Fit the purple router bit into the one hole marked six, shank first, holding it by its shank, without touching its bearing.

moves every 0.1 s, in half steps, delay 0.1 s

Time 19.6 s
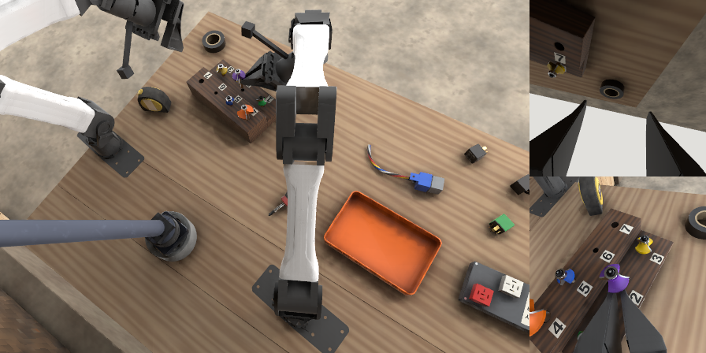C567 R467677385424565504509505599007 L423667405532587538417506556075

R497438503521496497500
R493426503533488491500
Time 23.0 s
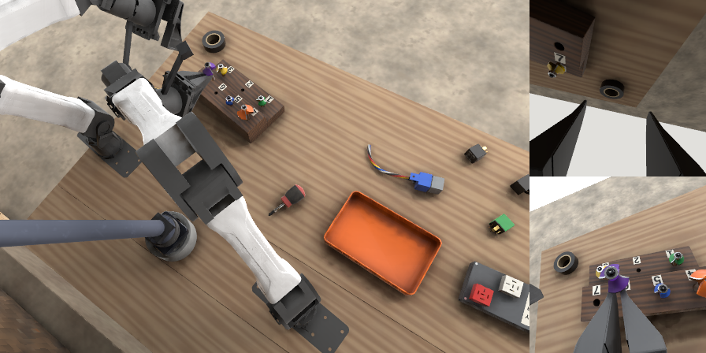C567 R452666380548564560573510432007 L423667405532587538417506556075

R496512499491508496500
R493520494484512496500
R493520496486512499500
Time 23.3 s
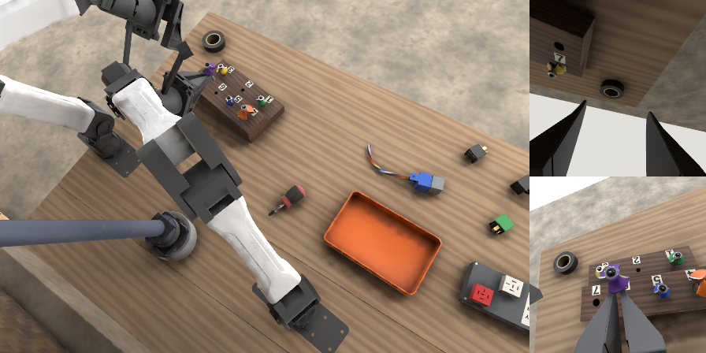C567 R452666379549564559572508431007 L423667405532587538417506556075

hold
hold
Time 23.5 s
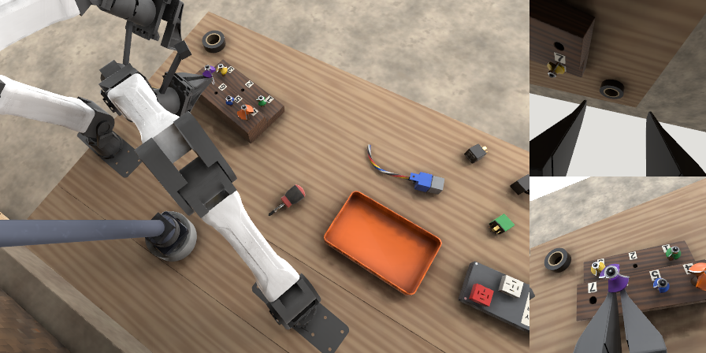C567 R451669379551567553569504428007 L424667405532587538417506556075

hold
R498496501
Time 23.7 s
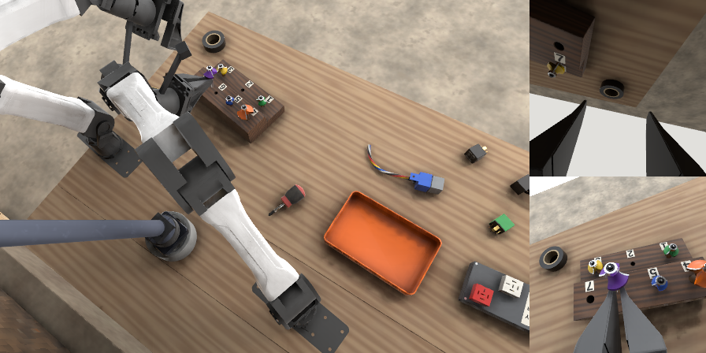C567 R451669379552568552569503427007 L423667405532587538417506556075

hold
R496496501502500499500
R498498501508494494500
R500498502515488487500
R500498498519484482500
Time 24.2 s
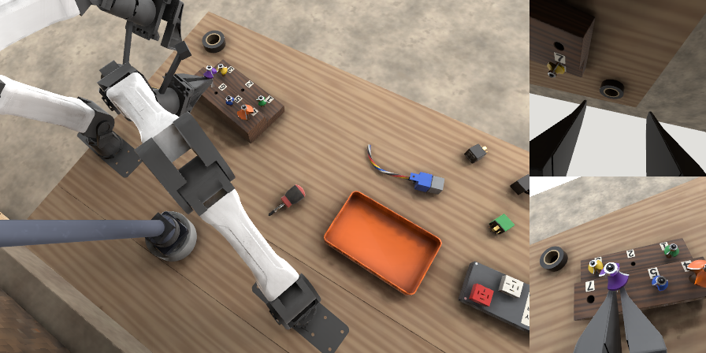C567 R451669379552567553569503428007 L423667405532587538417506556075

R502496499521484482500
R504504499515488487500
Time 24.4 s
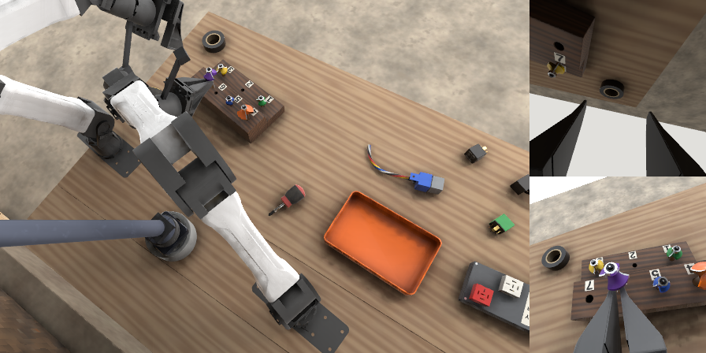C567 R451670379553562558573502431007 L423667405532587538417506556075

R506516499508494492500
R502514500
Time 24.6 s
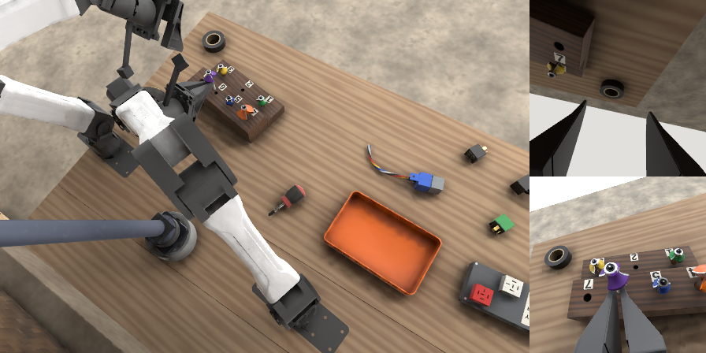C567 R451672379553557563576502435007 L423667405532587538417506556075

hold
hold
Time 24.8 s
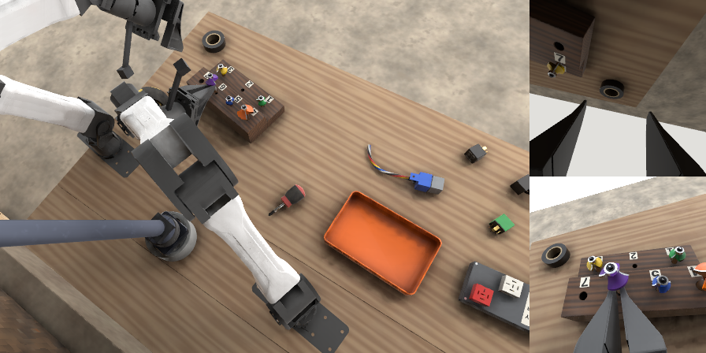C567 R452674379553557563576501435007 L423667405532587538417506556075

hold
R500502498505502497500
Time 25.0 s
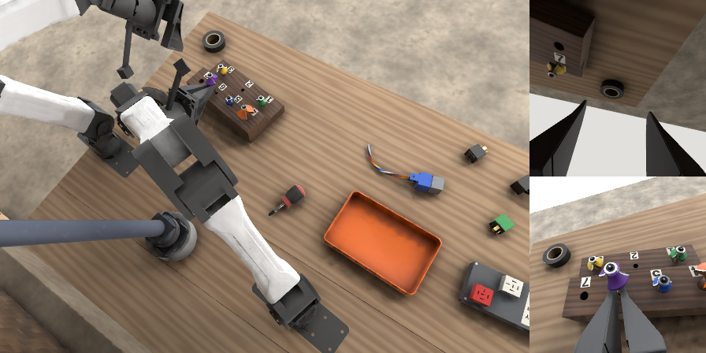C567 R451674379552557564576502435007 L423667405532587538417506556075

R499506496507502497500
R499510498
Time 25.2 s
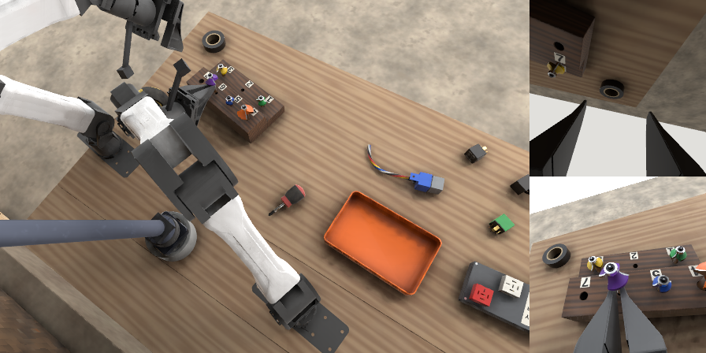C567 R451674378553556564576502435007 L423667405532587538417506556075

R497510497
R497512497
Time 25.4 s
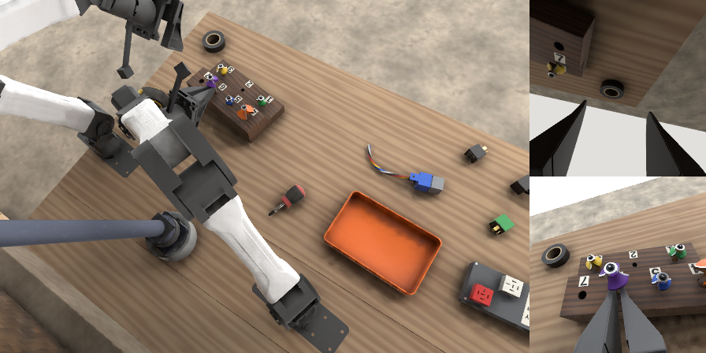C567 R451675378553556564576503435007 L423667405532587538417506556075

R497512495
R499518496
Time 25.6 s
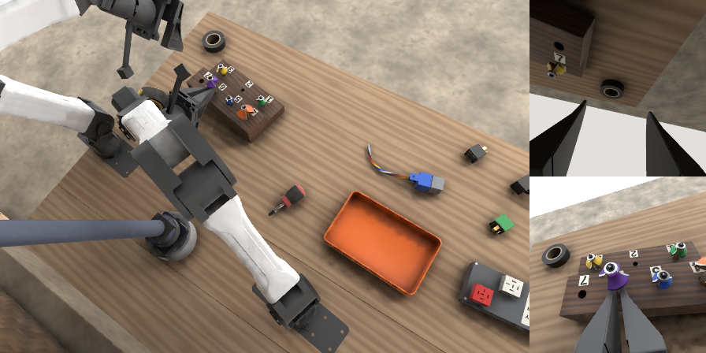C567 R451676378553555565576504435007 L423667405532587538417506556075

R499522496
R499522496
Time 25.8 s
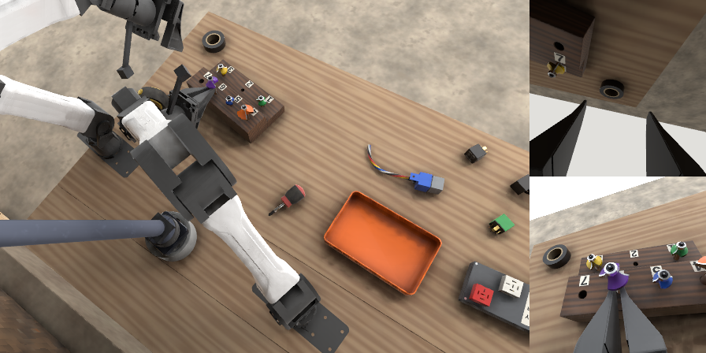C567 R451676378553554565576505435007 L423667405532587538417506556075

R499520496
hold
